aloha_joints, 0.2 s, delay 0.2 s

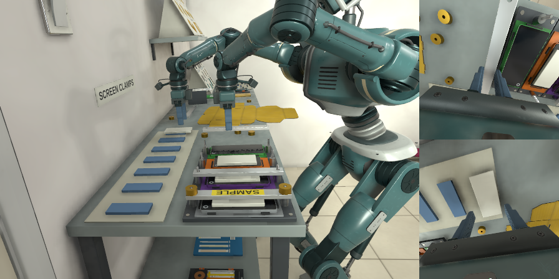R joints 114 39 -125 82 -68 75 51, 535 -266 58, -1 0 -100, -29 -96 0, 66. L joints 115 3 -113 92 -63 69 62, 404 -56 75, 0 -2 -100, 29 96 -2, 24. Torso joints 299. Base. Camera 639 795 343, -18 -92 -34, -97 22 -7
[2.016, 0.046, -1.964, 1.601, -1.100, 1.206, 1.084, 0.21, 1.984, 0.684, -2.183, 1.424, -1.190, 1.304, 0.882, 0.60, 0.299, 0.000, 0.000, 0.000]

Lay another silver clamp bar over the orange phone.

[2.045, 0.279, -1.993, 1.706, -1.123, 1.245, 0.959, 0.09, 1.984, 0.684, -2.183, 1.425, -1.190, 1.304, 0.883, 0.60, 0.299, 0.000, 0.000, 0.000]
